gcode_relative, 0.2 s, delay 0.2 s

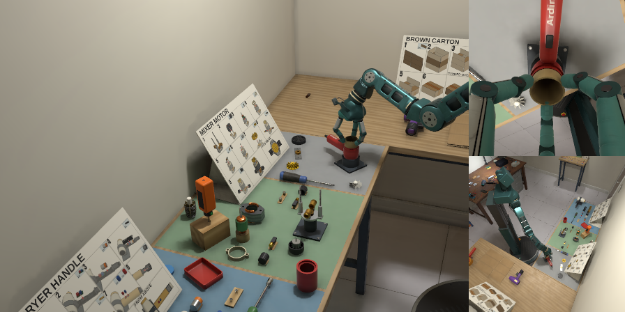R 369 -443 116, 0 0 -100, -99 14 0, 42, tips 0 -29 152, 26 15 152, -25 15 152. Base. Camera 1074 1199 1134, -14 -84 -52, -98 20 -8

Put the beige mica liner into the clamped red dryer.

G91 G1 X0.0 Y0.0 Z-1.3 A0.0 B0.0 C0.0 S27.2
